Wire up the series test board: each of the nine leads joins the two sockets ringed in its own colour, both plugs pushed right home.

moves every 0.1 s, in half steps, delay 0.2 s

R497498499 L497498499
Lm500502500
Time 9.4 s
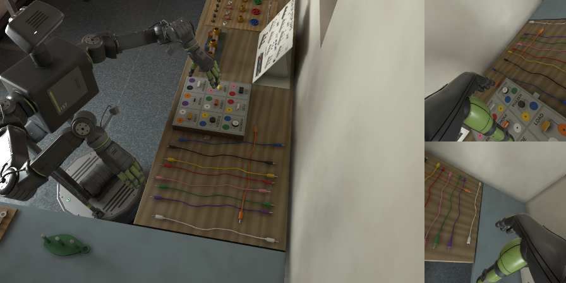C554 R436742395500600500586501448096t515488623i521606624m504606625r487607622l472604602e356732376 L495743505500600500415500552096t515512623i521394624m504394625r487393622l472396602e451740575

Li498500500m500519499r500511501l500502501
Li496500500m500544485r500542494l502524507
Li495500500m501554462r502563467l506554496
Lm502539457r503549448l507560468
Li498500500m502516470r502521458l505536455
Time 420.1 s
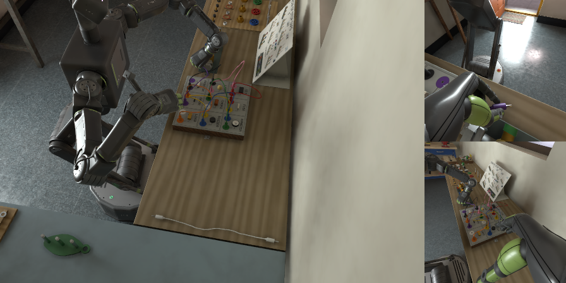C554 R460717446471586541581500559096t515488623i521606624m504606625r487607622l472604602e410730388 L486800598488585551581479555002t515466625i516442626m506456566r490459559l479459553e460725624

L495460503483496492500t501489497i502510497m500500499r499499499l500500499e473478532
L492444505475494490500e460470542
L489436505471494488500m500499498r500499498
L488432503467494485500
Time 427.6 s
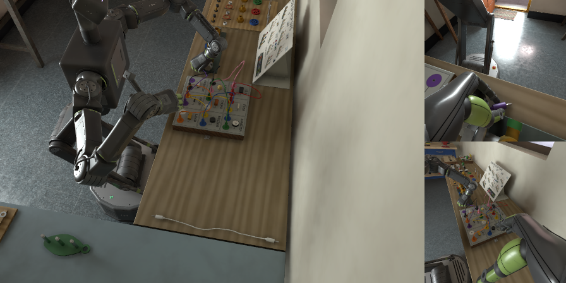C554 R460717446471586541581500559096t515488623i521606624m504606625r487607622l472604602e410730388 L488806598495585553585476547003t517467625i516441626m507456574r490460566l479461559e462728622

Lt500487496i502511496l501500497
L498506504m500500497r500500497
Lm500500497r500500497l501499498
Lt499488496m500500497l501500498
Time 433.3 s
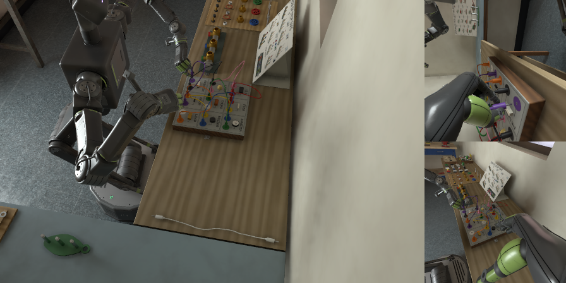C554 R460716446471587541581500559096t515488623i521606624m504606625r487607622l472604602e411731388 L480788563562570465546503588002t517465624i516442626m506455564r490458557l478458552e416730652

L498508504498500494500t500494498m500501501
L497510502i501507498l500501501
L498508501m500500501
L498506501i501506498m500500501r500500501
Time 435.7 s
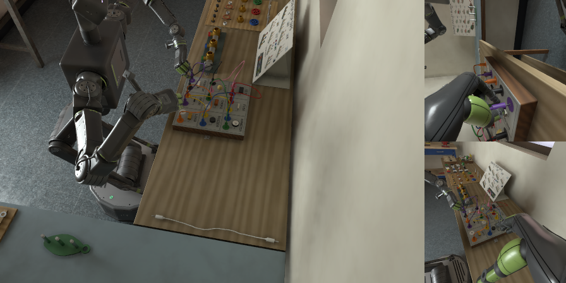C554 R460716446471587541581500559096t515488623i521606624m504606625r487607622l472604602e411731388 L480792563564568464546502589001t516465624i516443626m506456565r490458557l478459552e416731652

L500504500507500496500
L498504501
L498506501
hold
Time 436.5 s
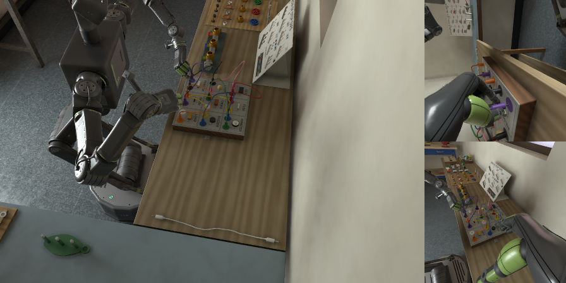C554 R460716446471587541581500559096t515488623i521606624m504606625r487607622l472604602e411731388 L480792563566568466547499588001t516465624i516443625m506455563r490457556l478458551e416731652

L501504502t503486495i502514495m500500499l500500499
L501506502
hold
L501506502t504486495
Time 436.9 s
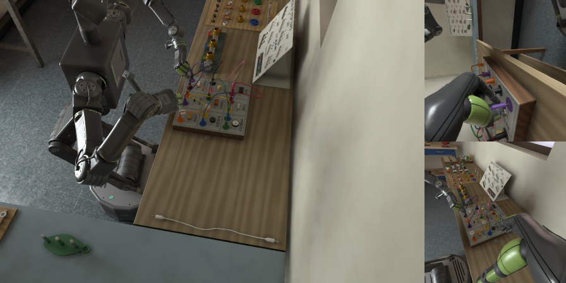C554 R460716446471587541581500559096t515488623i521606624m504606625r487607622l472604602e411731388 L480793563566568466547499588001t516465624i516443625m506455563r490457556l478458551e416731652

hold
hold
hold
hold
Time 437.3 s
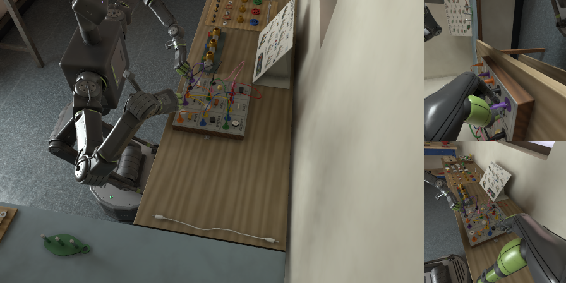C554 R460716446471587541581500559096t515488623i521606624m504606625r487607622l472604602e411731388 L480793563565568466547499588001t518465624i516443625m506455563r490457556l478458551e416731652

L503494498507500515500t501490497i502510496
L507488496515500528500t500497499i500503499
L508484495519500533500t500501500i500499500
L508482495519500533500t499503500i499497500
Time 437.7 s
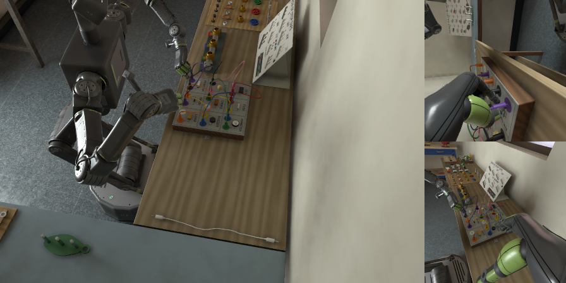C554 R460716446471587541581500559096t515488623i521606624m504606625r487607622l472604602e411731388 L480793563560574469547499588001t518465624i516443625m506455563r490457556l478458551e418731652

L508478495517500534500t499504500i499496500e558480480
L507478493517498534500e557476474
L507482493519498533500t500501500i500498500m500500501r500501501l500500501e557478471
L506488494516500530500t499500500m500501505r500502503l500501503e555484468
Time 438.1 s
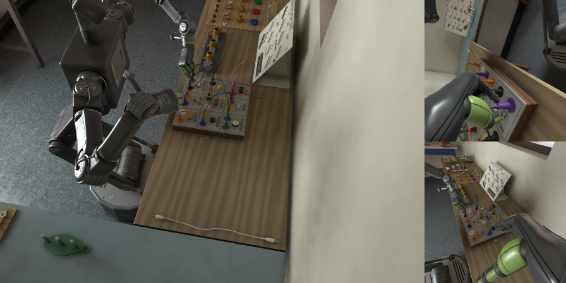C554 R460716446471587541581500559096t515488623i521606624m504606625r487607622l472604602e410731388 L481790562538590480547500588007t518469624i515439626m506455562r490457556l478458551e429728648

L502492496509500518500t498500500m500502507r500501503l501503504
Lm500501508r500502506l500501504
L497498502501500502500r500501505l500500502
Lt499500500m500500504r500500504l500500502
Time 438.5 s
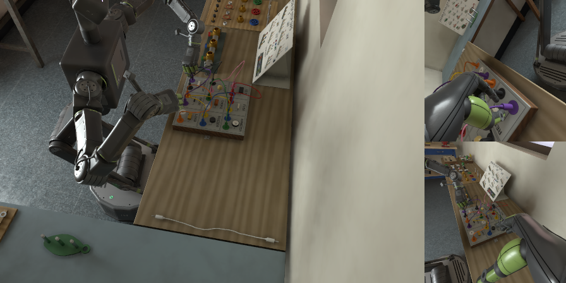C554 R461717446470586541581500559096t515488623i521606624m504606625r487607622l472604602e410730388 L482788562521597489547500588007t516469624i516437626m506456568r490458559l478461554e440724642

Lr500500502
Lm500500502r500500502l501500502
hold
L498500501r500500502l500500502
hold
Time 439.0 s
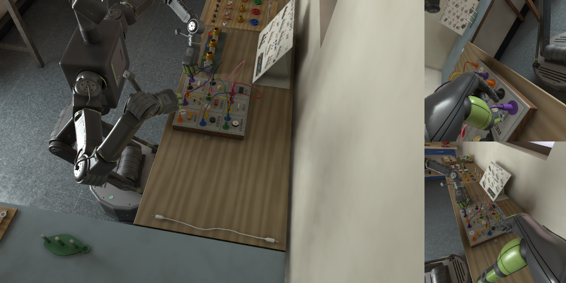C554 R460717446471586541581500559096t515488623i521606624m504606625r487607622l472604602e410730388 L482788562521597489547500588007t515469624i516437626m507457574r490459564l478461557e440724642

L497500502
Ll501500501
hold
hold
hold
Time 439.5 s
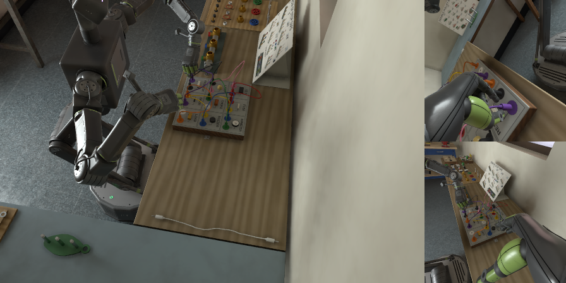C554 R460717446471586541581500559096t515488623i521606624m504606625r487607622l472604602e410730388 L482788562521597489547500588007t515469624i516437626m507456574r490460566l478461559e440724642

Lt499495500i500505500
L501496502
Lt500495500i501506500
Lt500498499i500503499
L497500502t501493498i501508498m500500499r500500498l500500499
L497502502t500497499i500504499m499500500r500500499l500501500
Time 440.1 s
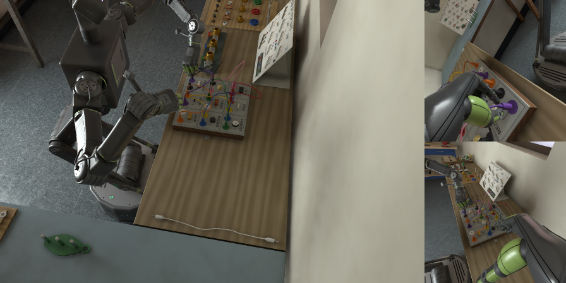C554 R460717446471586541581500559096t515488623i521606624m504606625r487607622l472604602e410730388 L482788562521597489547500588000t515465624i516442626m507456574r490459566l479461559e440724642

L495506503t501492498i501509497m500500498r500500498l500500499
L496512505t502486495i503514494m500500497r500500497l500500497
L496518505t502483494i503517493m500500497l501500497
L498522504m500500497r500500497l501499497
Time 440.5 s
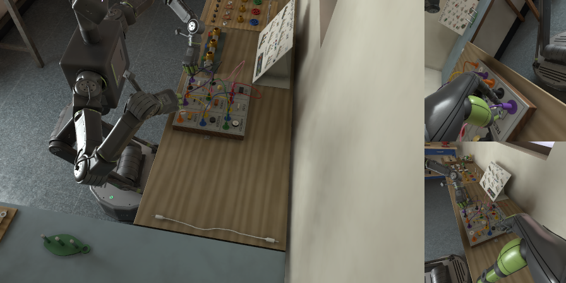C554 R460717446471586541581500559096t515488623i521606624m504606625r487607622l472604602e410730388 L482789562521597489547500588000t515463624i516446625m506456573r490460565l479461559e440724642

L498526504m500500497r500500497l501499498
L499530506m500500497l500500498
L500528507i503513494m500500497r499500497l500500498
L499526510t506487496i502511496m500500497l500500498
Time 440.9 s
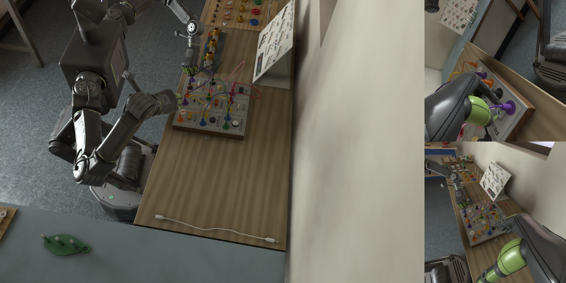C554 R460717446471586541581500559096t515488623i521606624m504606625r487607622l472604602e410730388 L482790562521597488547500589000t512462623i517449624m506456569r491460561l479460555e440725642

Lt505490497i501508497m500500497r500499497l500499498
Lt504497499i499502499
Lt505498500i500501500m500499500r500498500l500499500
Lm500500501r500499502l500500502
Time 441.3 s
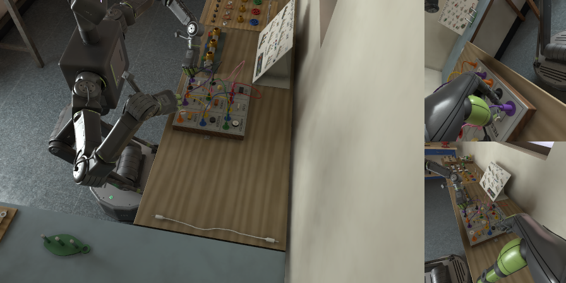C554 R460717445471586541581500559096t515488623i521606624m504606625r487607622l472604602e410730388 L482791561522597488547501588000t511458622i518451623m506456565r490460558l479460552e440726642

Lt505498500i500502500m500500502
Lm500500502r500501502
Lm500500502l500501501
hold
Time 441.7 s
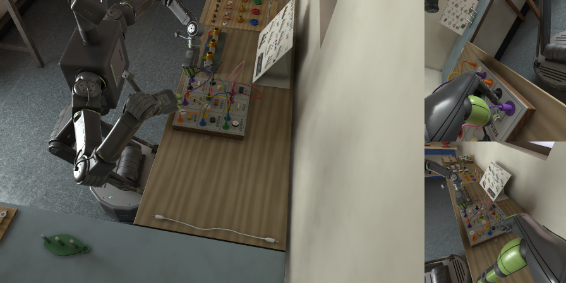C554 R460717446471587541581500559096t515488623i521606624m504606625r487607622l472604602e410730388 L482791561522597488547501588000t511459623i517450623m506456566r490458559l478459553e440726642

hold
L500514512
L500504512t505501500i500498500m500500502r500500502l501500501
L499498510t505509501i499490501r500500503l501501502
L496490509501500502500t504514502i498486502m500499504r500500504l501502503
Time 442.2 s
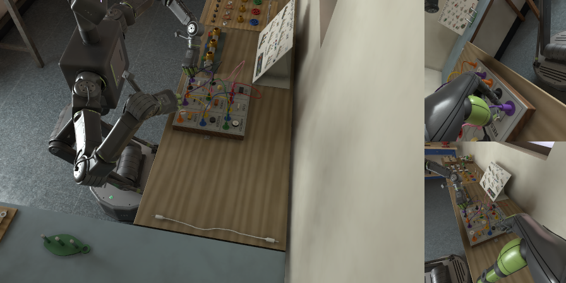C554 R460717446471586541581500559096t515488623i521606624m504606625r487607622l472604602e410730388 L482791562521597488547500588000t511459623i517449624m506456568r490459560l478460554e440725642

L488478510t503512501i498487501m500500502
L479466511m500500502l500500502
L474450512502498503500t500502500i500497500m500500502r500500502
L478436509504494507500m500500502
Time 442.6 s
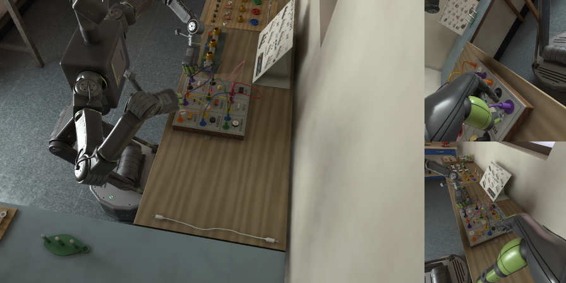C554 R461717446470587541581500559096t515488623i521606624m504606625r487607622l472604602e410730388 L481789564520597489547501588010t515471624i515436625m506455571r490459564l479462557e438725643

L484426505508488516500l500499501e496470500
L490422499512484526500m500501501
L492420491514482529500
L490422485513480528500
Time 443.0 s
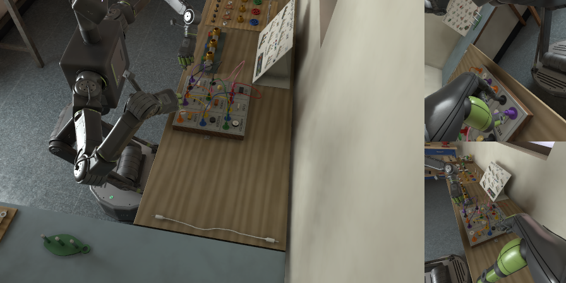C554 R460716446471587541581500559096t515488623i521606624m504606625r487607622l472604602e410731388 L476776565514599493542501591014t515473624i515433625m506456573r490459566l479461559e435721645

L491426482511480529500
L490432480508482528500e522464479
L490440480506484525500
L490450485506488520500
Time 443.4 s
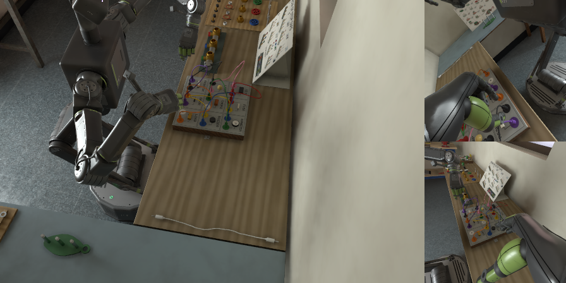C554 R460717446471586541581500559096t515488623i521606624m504606625r487607622l472604602e410731388 L474759563493600502529500596014t515473624i515433625m506457574r490459566l479461559e440714641

L493462488504490514500
L495472492502492511500
L496484498
hold
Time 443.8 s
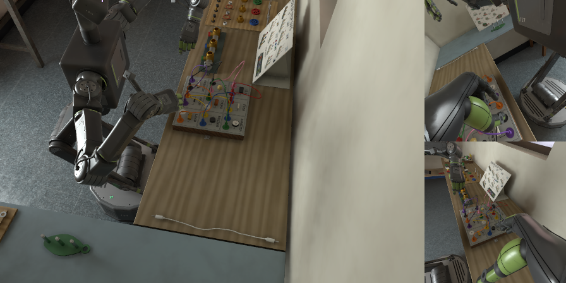C554 R460717446471586541581500559096t515488623i521606624m504606625r487607622l472604602e410731388 L472748559477597505519500598014t515473624i515433625m506457574r490459566l479461559e444708637

hold
hold
B500498499
B501492496
B502482492
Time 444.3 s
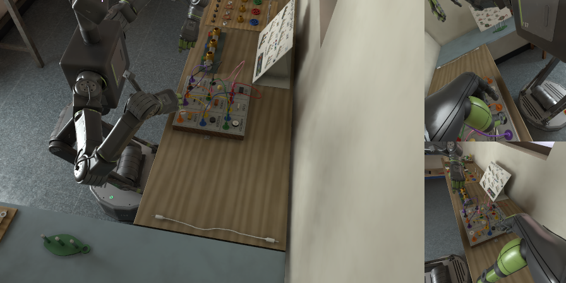C554 R460717446471586541581500559096t515488623i521606624m504606625r487607622l472604602e410730388 L471746559475597504517500598014t515473624i515433625m506457574r490459566l479461559e444708637

B502472487
B502464483
B503457480
B504451477
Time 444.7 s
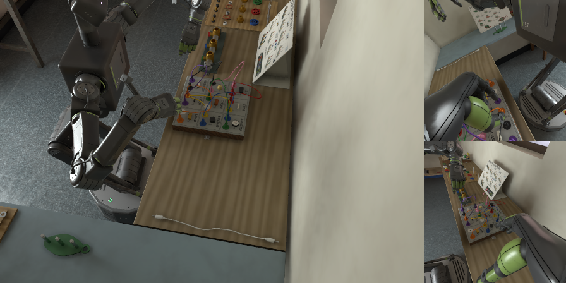C554 R459716439471587541582500557096t515488623i521606624m504606625r487607622l472604602e407731381 L472746551475597504519501598014t515473624i515433625m506457574r490459566l479461559e447708628

B504446475
B504442473
L496498498 B503440472
B503440471
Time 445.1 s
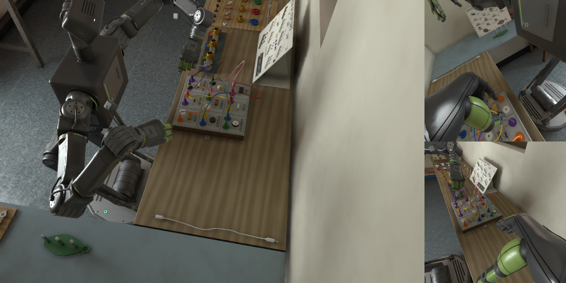C554 R453716411474587543586500551096t515488623i521606624m504606625r487607622l472604602e397730358 L474746522475597507526500596014t515473624i515433625m506457574r490459566l479461559e454708602

B504440472
B504443473
B504446475
B503451477
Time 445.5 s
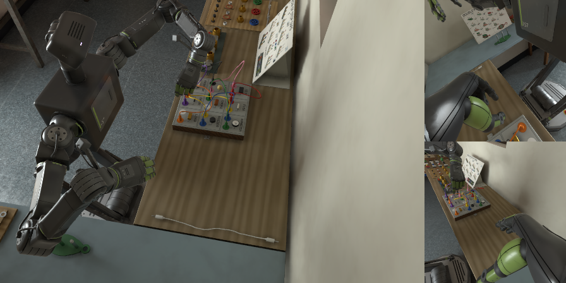C554 R442717378478586545590500544096t515488623i521606624m504606625r487607622l472604602e382730331 L473746487476597509535500594014t515473624i515433625m506457574r490459566l479461559e460708569

B503457480
B502465483
B502473487
B502481492
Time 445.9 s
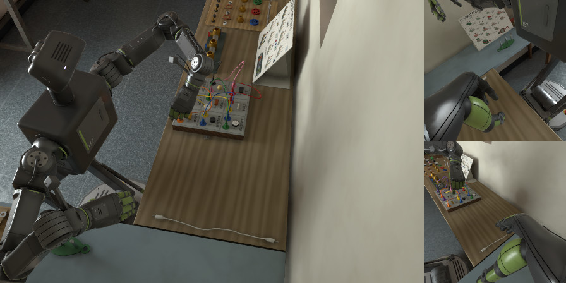C554 R431717352482586547593500537096t515488623i521606624m504606625r487607622l472604602e368730309 L470746458477597511541500591014t515473624i515433625m506457574r490459566l479461559e463708542

B501491496
hold
hold
hold
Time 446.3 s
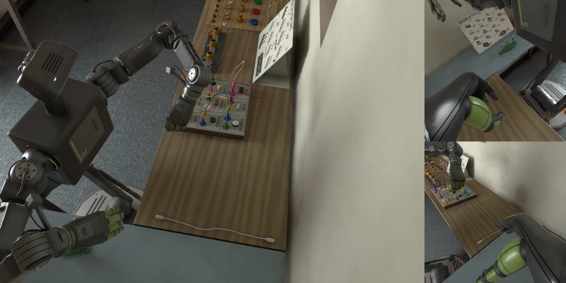C554 R426717342483586547594500534096t515488623i521606624m504606625r487607622l472604602e363730301 L468746447477597512544500590014t515473624i515433625m506457574r490459566l479461559e463708531

hold
hold
hold
hold
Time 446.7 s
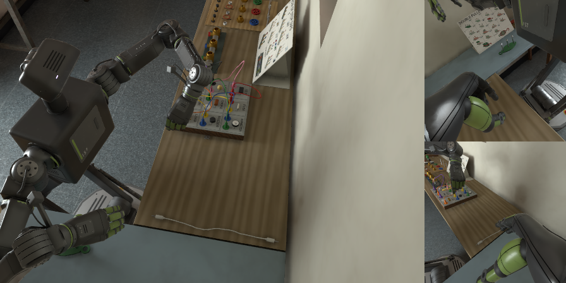C554 R426716343483587547594500534096t515488623i521606624m504606625r487607622l472604602e362730301 L468746448477597511544500590014t515473624i515433625m506457574r490459566l479461559e464708531

hold
L499496503
L498484494
R498498501 L497472483501498502500
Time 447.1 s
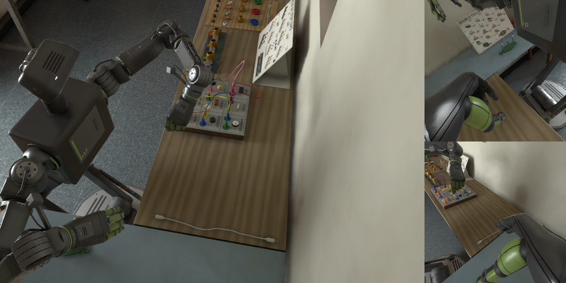C554 R426717343483586547594500534096t515488623i521606624m504606625r487607622l472604602e362731301 L468746448477597511544500590014t515473624i515433625m506457574r490459566l479461559e464708531

L495476463503496505500
L494490442504496510500
L493504422505496511500e534484431
L493514410506494513500e535488421
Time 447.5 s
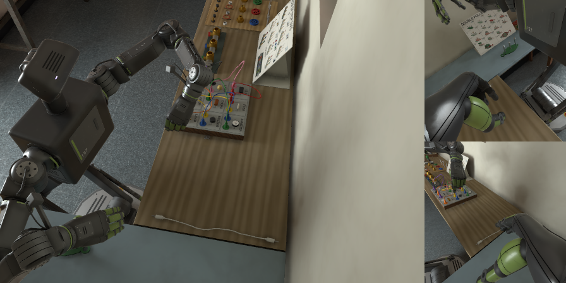C554 R426716343483587547594500534096t515488623i521606624m504606625r487607622l472604602e362731301 L468742444475596512543500591014t515473624i515433625m506457574r490459566l479461559e466705527

L492520405506494513500e535498414
L492522405506494513500e534518412
L493526407503492512500e534540412
L493534410503492512500e528546414
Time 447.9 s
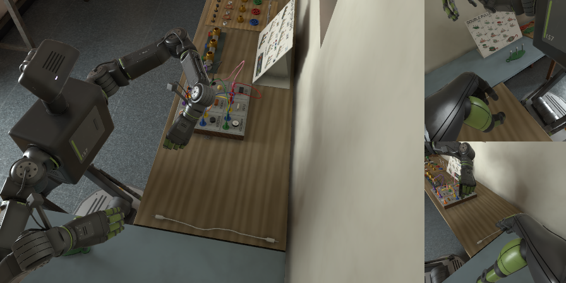C554 R426717343483586547594500534096t515488623i521606624m504606625r487607622l472604602e362730301 L467744424465592515539500592014t515473624i515433625m506457574r490459566l479461559e474703509

L493546417504492514500e520542419
L492558424504492514500e515550422
L492570434503492512500e510564434
L494580445503494512500e505562440
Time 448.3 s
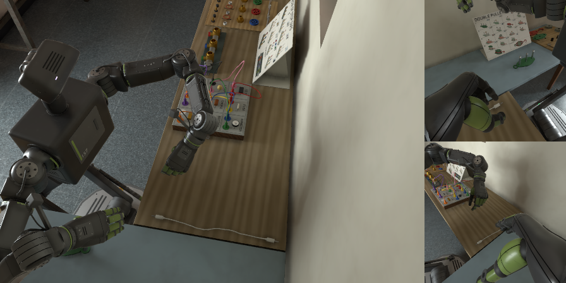C554 R426717343483586547594500534096t515488623i521606624m504606625r487607622l472604602e362731301 L465752404455587517534500594014t515473624i515433625m506457574r490459566l479461559e480712490

L493586455504494514500
L491590463504492514500
L492590472503492512500
L494586480502494511500
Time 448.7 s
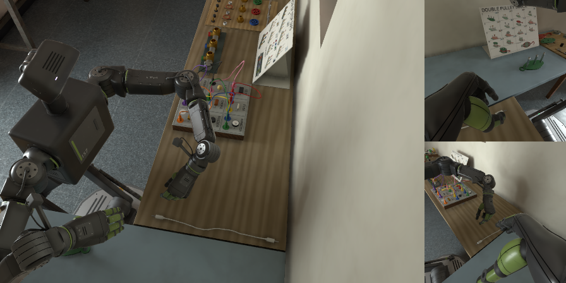C554 R426717343483586547594500534096t515488623i521606624m504606625r487607622l472604602e362730301 L464769390444581517530500595014t515473624i515433625m506457574r490459566l479461559e482725476

L495576484502494511500
L495568489501494509500
L496558493503496508500
L496546498502498506500
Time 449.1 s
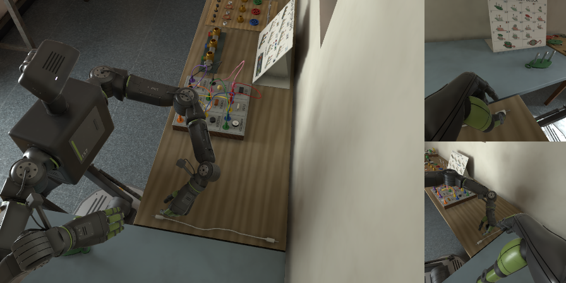C554 R426717343483586547594500534096t515488623i521606624m504606625r487607622l472604602e362730301 L463788384436575516525500597014t515473624i515433625m506457574r490459566l479461559e480740470

L497534499500498504500
L497526499499498503500
L498512501
hold
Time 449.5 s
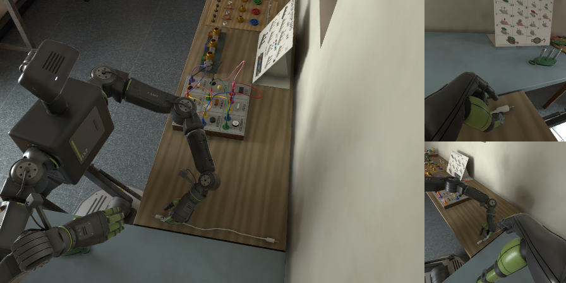C554 R426717343483586547594500534096t515488623i521606624m504606625r487607622l472604602e362730301 L462800383432571516523500597014t515473624i515433625m506457574r490459566l479461559e477748466

hold
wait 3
L499496503
hold
hold
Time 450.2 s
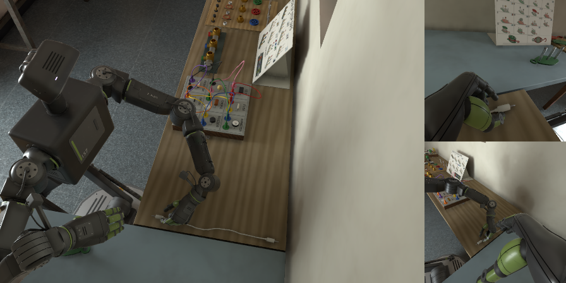C554 R426717343483586547594500534096t515488623i521606624m504606625r487607622l472604602e362730301 L462801383431571515522500598014t515473624i515433625m506457574r490459566l479461559e477750466

hold
L490504504500498500500
L482512505500496500500
L477518505502496499500
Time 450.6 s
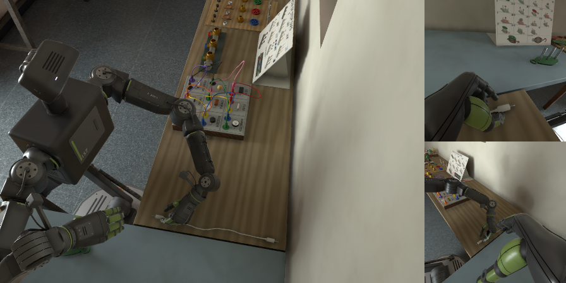C554 R426717343483586547594500534096t515488623i521606624m504606625r487607622l472604602e362730301 L462801383431571515522500598014t515473624i515433625m506457574r490459566l479461559e477750466

L481518503
L487516501500498500500
L492514503
hold
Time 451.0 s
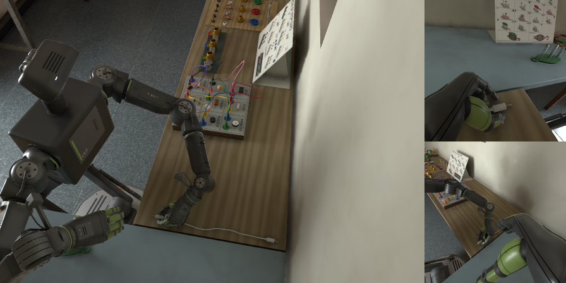C554 R426717343483586547594500534096t515488623i521606624m504606625r487607622l472604602e362730301 L458805383431571514520499598014t515473624i515433625m506457574r490459566l479461559e477751468

hold
hold
L498502501t500495500i500505500
L497504502
L498504504502500499500t499495500i500505500
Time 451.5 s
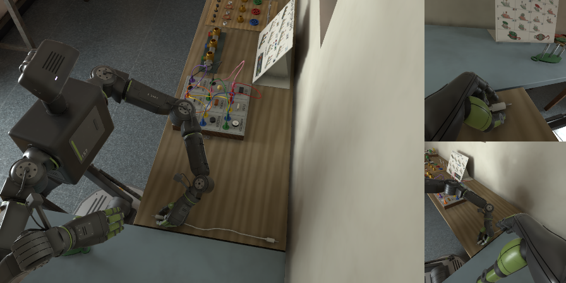C554 R426717343483586547594500534096t515488623i521606624m504606625r487607622l472604602e362730301 L457807383431571514519500598013t516473624i516433626m506457574r490459566l479461559e476753468

Lt499496500i500506500
Lt499496500i500507500
Lt499495500i500508499
Lt500495500i501509499
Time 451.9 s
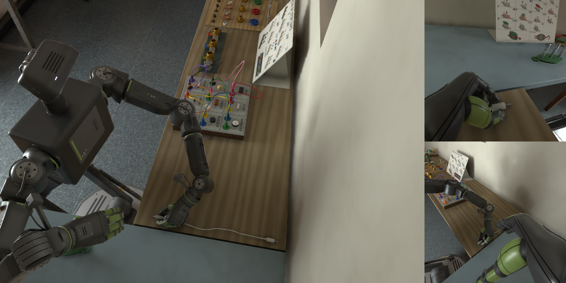C554 R426717343483586547594500534096t515488623i521606624m504606625r487607622l472604602e362730301 L457807383431571514519499598006t516467625i516437626m506457574r490459566l479461559e476753468

L499504506t499499500i500505499
L499502506t500495498i501509497m500500499r500500499
L498498504t500491496i502513495m500500497r500500497l500500497
L499492506t500488496i502514495l501500497
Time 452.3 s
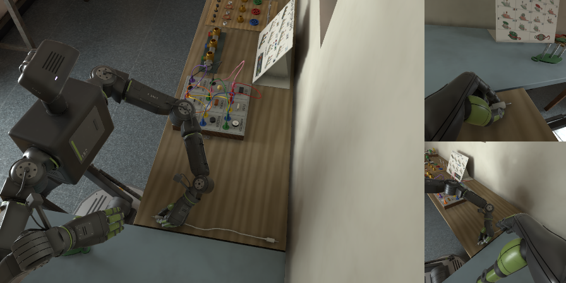C554 R426717343483586547594500534096t515488623i521606624m504606625r487607622l472604602e362730301 L457807383431571514519499598002t516465625i516440627m506457574r490459566l479461559e476753468

L498484504t500489497i501510497m500500497r500500497
L499476503t501492498i501506498m500500497r499500497l501499498
L499474503t502494498i501505498m500500497l500500498
L499482503m500500497r500499497l500500498
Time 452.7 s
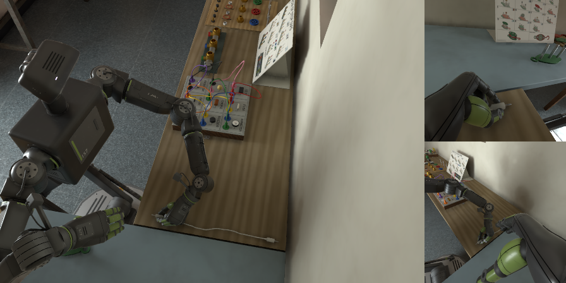C554 R426717343483586547594500534096t515488623i521606624m504606625r487607622l472604602e362730301 L457805383431571514519499598001t514465624i516442626m507456571r491459562l479461556e477752468

L498492501t501494498r500499498l500499498
Ll500499499
hold
L499496503t501493498i501507498
L499482510498500497500t501491498i501508498m500499498
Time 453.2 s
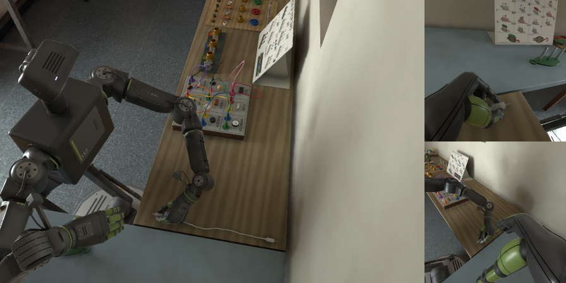C554 R426717343483586547594500534096t515488623i521606624m504606625r487607622l472604602e362730301 L457802383431571514519499598002t515466624i516441626m507456567r490459559l479459554e477750469

L501464516498500494500r500499499l500500499e513468520
L502450529497502488500i501509498m500499498r500499498
L502446544495502482500m500500498l500499498
L505446563494502475500
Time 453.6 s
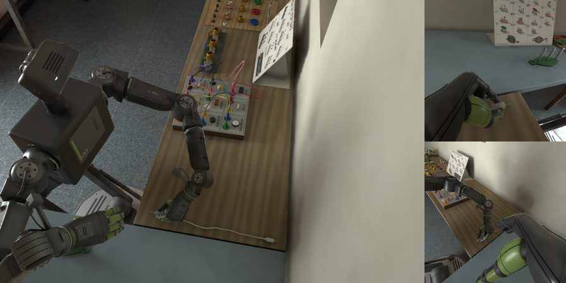C554 R426717343483586547594500534096t515488623i521606624m504606625r487607622l472604602e362731301 L457797385434574514519499598002t515465624i516441626m507455566r490458559l478459553e480744474

L506450581495504473500t502490496i502511496r500499499
L508452592494504471500t501488496i502512496m500500499e501440599
L509456596492504469500t501486495i502513495e491440602
L507458597494504471500t501485495i502515495r500500499e481452604
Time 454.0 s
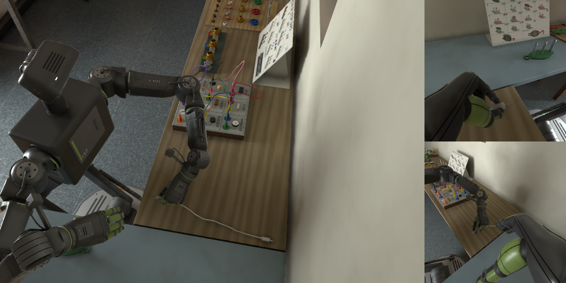C554 R426717343483586547594500534096t515488623i521606624m504606625r487607622l472604602e362731301 L459786400449585512521499598001t515465624i516442626m507455564r490457557l478458552e481732494

L507460597492504472500t502483494i503516494e471462604
L507462597492504472500i503517493e461468600
L507464597494504471500
L506464600492504469500
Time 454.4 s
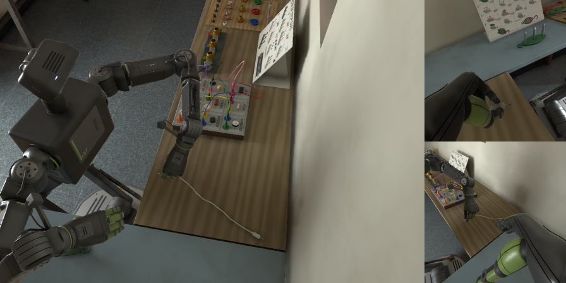C554 R426717343483586547594500534096t515488623i521606624m504606625r487607622l472604602e362730301 L461779418468594508523500597001t515464624i516442626m507455563r490457556l478458551e477724511

L506466600492504469500
L508466599492504469500
L508468599494504471500
L508470599494504471500
